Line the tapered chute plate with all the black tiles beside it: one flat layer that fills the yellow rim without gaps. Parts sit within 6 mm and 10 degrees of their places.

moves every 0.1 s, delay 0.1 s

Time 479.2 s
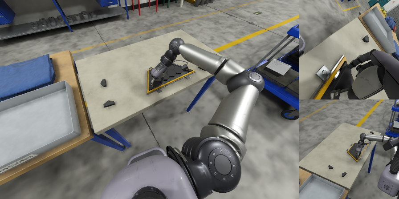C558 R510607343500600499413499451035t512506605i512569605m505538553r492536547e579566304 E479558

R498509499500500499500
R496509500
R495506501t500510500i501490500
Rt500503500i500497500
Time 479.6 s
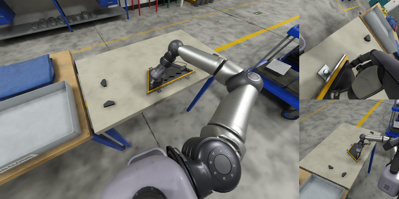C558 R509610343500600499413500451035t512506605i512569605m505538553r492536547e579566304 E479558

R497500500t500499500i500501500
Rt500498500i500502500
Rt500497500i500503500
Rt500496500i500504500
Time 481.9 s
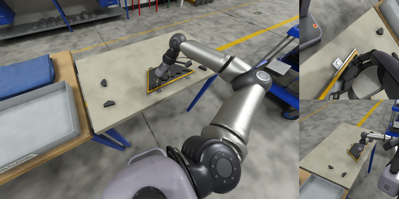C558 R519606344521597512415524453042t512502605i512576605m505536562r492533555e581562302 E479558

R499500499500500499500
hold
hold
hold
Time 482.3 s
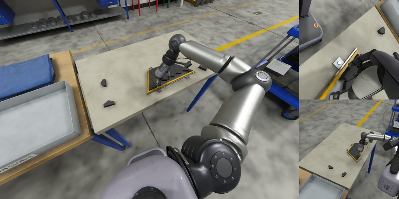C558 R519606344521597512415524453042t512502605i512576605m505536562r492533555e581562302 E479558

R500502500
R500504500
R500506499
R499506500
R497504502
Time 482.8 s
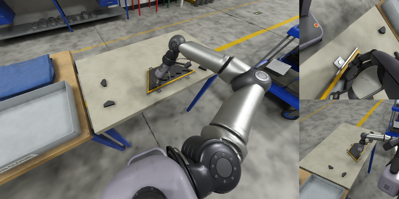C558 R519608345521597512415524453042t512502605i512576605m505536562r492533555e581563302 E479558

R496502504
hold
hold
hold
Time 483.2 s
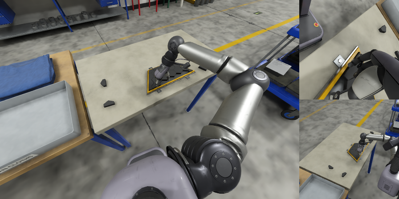C558 R518609346521597512415524452042t512502605i513576606m505536562r492533555e580563303 E479558

R500497499
R501493498
R500483499
R496476500499500502500
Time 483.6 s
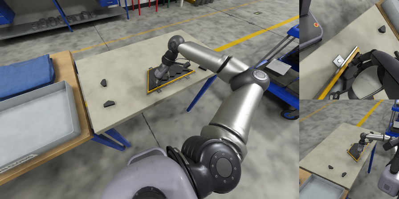C558 R518607345521597512415524453042t512502605i512576605m505536562r492533555e580562303 E479558

R482480499494500512500
R470490498488500522500e494507506
R471497497489500521500e495511506
hold
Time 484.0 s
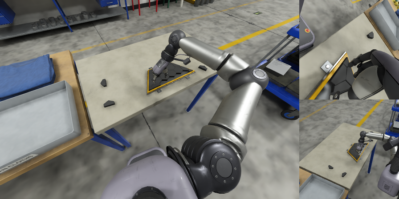C558 R511603345505600503413506451042t512502605i512576605m505536562r492533555e578563304 E479558

hold
R497499499
hold
hold
hold
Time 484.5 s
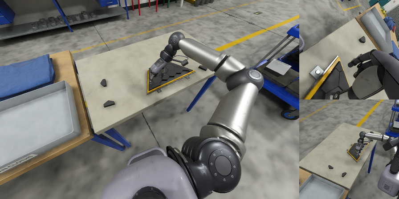C558 R509602345500600500413500451042t512502605i512576605m505536562r492533555e578564305 E479558

hold
R488499493500501500500t500498500i500502500
R475498487500502500500
R454498477500503500500
R437498469500504500500
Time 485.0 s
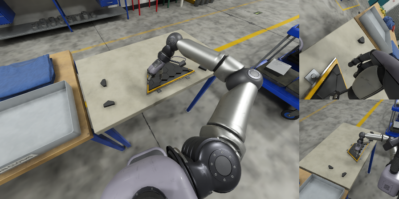C558 R503602342500600500412500453044t512500605i512578605m505536562r492533555e576563306 E479558

R425499464500505500500
R421500461500505500500e464491520
R420504460500505501500
R419507459499506501500
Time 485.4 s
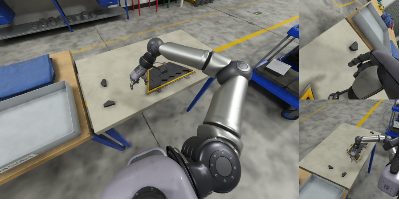C558 R479603331501600500410501457044t512500605i512578605m505536562r492533555e566560312 E479558

R419511460499506501500
R421513460500506501500e440491516
R430513465e443495512
R443511471500504501500
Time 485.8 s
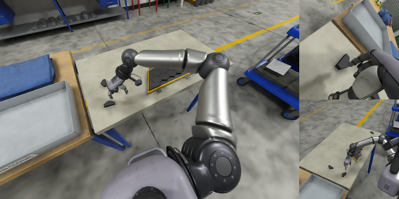C558 R455606319501600500407500463044t512500605i512578605m505536562r492533555e548557317 E479558

R463508481
hold
hold
hold
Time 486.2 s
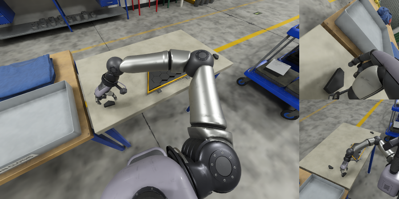C558 R446608314500600500406500465044t512500605i512578605m505536562r492533555e540556318 E479558

hold
R499509499
R499518500t500503500i500497500
R499520500t500504500i500496500
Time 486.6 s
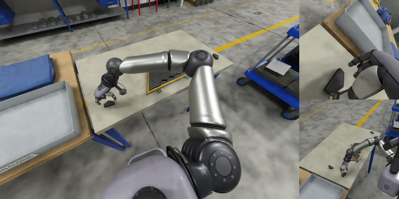C558 R446611314500600500406500465044t512501605i512578605m505536562r492533555e540557319 E479558

R499516500t500504500i500496500
Rt500504500i500496500
Rt500504500i500496500
R499501499i500496500
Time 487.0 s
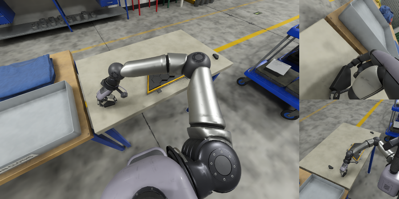C558 R446615314500600500406500465036t512505605i512572605m505536562r492533555e539558319 E479558

Rt500503500i500496500
Rt500502500i500497500
Rt501507500i501493500m500500498r500501499
Rt501512499i501488499m500500497r500500497
Rt501512499i501488499
Rt501514499i501486499m500500497r500500498
Rm500500497r500500498
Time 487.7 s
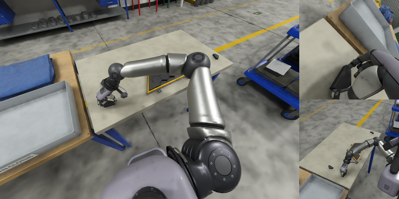C558 R446615314500600500406500465033t513507604i513570605m505537559r492534552e539558319 E479558

R500498499r500500498
R500492499m500500497r500500498
R502484500501500500500
R511476504501499500500m500500498r500500498
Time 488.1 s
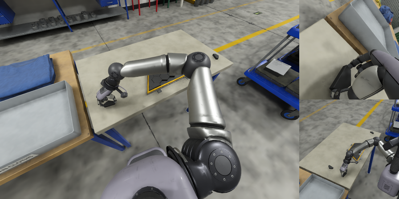C558 R446613314500600500406500465033t513507604i513570605m505537555r492534550e540558319 E479558

R524472510m500500498
R544476520500497499500e540501494
R561482528500496499500m500501498r500501499e552508491
R573489533500495500500e558513487
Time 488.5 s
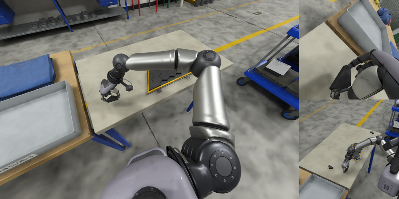C558 R457606320500600500407500463034t513507604i513570605m505537553r492534548e550557317 E479558

R578493536500495500500e558514483
R580496536500495500500r499501499e554513480
R581499537500495499500e549513478
R581501537500495499500e541513479
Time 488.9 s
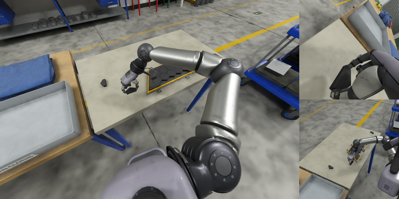C558 R481604331499600501409500458034t513507604i513570605m505538553r491535547e568561311 E479558

R581503537500495499500
R581505537500495499500
R579507536500495499500
R569508531499495499500
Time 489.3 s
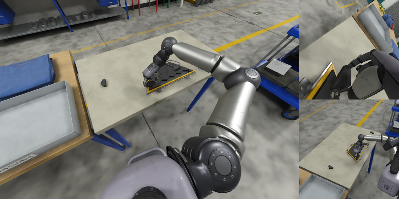C558 R507605343500600501412500453034t513507604i513570605m505538553r491535547e578564305 E479558

R556507525
R536505516
R519502508500499500500
R507500503
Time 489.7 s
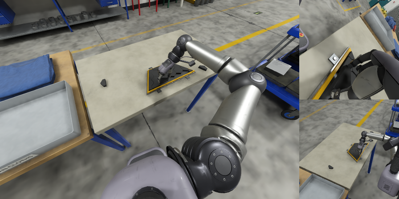C558 R521607350500600500413500450034t513507604i513570605m505538553r491535547e580565303 E479558

hold
hold
hold
R499505500500500499500
R498509500
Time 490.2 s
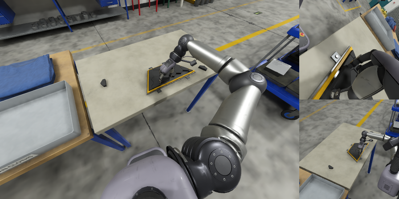C558 R522607350500600500413500450034t513507604i513570605m505538553r491535547e580565303 E479558

R497510501
R496506501t500511499i501490499r500501500
Rt500504500i500497500r500501500
R498500500t500499500i500501500r500499500
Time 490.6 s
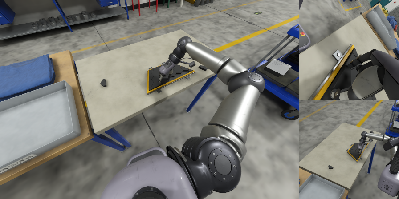C558 R521610351500600500413500450034t513507604i513570605m505538553r491536547e580566304 E479558

Rt500498500i500502500r500499500
Rt500497500i500503500
Rt500496500i500504500
Ri500504500m500499503r500499502
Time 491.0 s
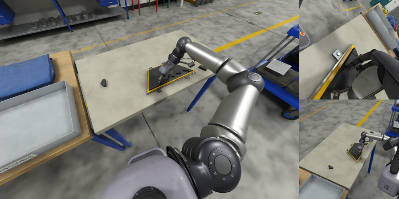C558 R521610351500600500413500450038t513504604i513573605m505538553r491535547e580566304 E479558

Rt500498500m500500505r500499504
Rm500500505r500500505
Rm500500505r501499505
Rm500500505r501500504
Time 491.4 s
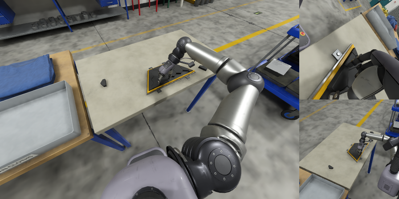C558 R521610351500600500413500450042t513502604i513576605m505537557r491534551e580566304 E479558

Rm500499504
Rr500500502
Rm500500501
hold
R499498499
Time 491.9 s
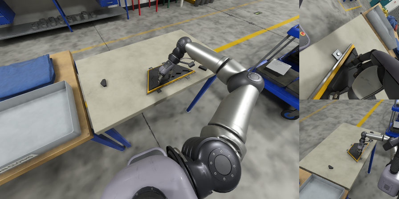C558 R521610351500600500413500450042t513502604i513576605m505537562r492534555e580566304 E479558

R499488499
R502479499501500498500
R517476500507500488500
R531481500513500479500
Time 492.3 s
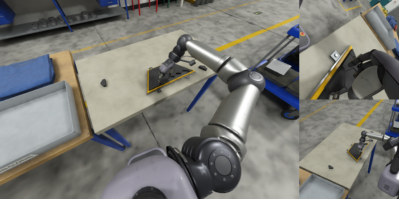C558 R522606351503600501413504450042t513502604i513576605m505537562r492534555e580564303 E479558

R530494499512500480500e510497491
R519506499508500487500
R508510499
hold
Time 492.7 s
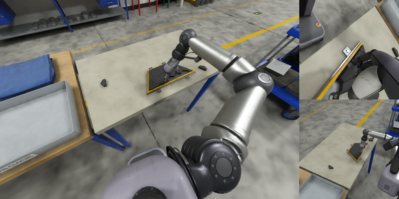C558 R530606351520597512416523452042t513502604i513576605m505537562r492534555e582564301 E479558

hold
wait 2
R499500500
R499503500
R499505500
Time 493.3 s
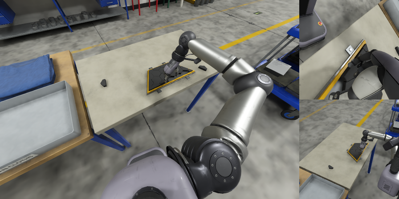C558 R531607351521597512416524452042t513502604i513576605m505537562r492534555e583564301 E479558

R499506499
R498505501
R497503503
hold
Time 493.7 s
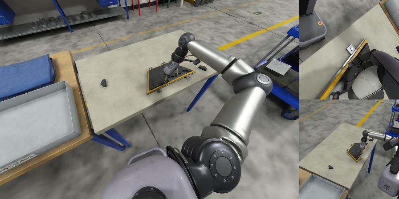C558 R530609352521597512416524452042t513502604i513576605m505537562r492534555e582564301 E479558

R498500502
hold
hold
hold
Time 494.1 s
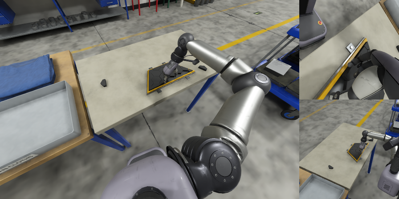C558 R530609353521597512416524452042t513502604i513576606m505537562r492534555e582564302 E479558

Ri499501500
hold
R499498499
R499495498
